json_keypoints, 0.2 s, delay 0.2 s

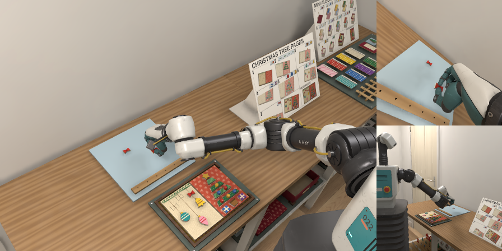R 407 -561 69, 0 -1 -100, 51 -86 1, 1, tips 18 34 106, 19 55 109, 7 45 63, -10 43 56, -22 41 51. Base. Camera 530 229 1008, -20 -68 -71, -98 19 9
{"arm": {"points": [406.8, -560.5, 188.8, 401.9, -552.5, 68.8, 412.4, -570.3, 68.9], "thumb": [17.7, 34.5, 106.5], "index": [18.6, 54.9, 108.6], "middle": [6.6, 45.3, 62.6], "ring": [-10.0, 43.2, 55.9], "little": [-21.7, 41.4, 51.2]}, "base": [0.0, 0.0, 0.000]}

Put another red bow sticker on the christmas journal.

{"arm": {"points": [368.4, -463.2, 187.8, 363.1, -454.3, 67.8, 373.3, -471.6, 67.8], "thumb": [18.0, 41.4, 103.2], "index": [19.7, 48.2, 104.9], "middle": [6.6, 45.4, 62.6], "ring": [-10.2, 43.5, 55.6], "little": [-21.2, 40.9, 51.0]}, "base": [-0.1, -0.1, 0.000]}
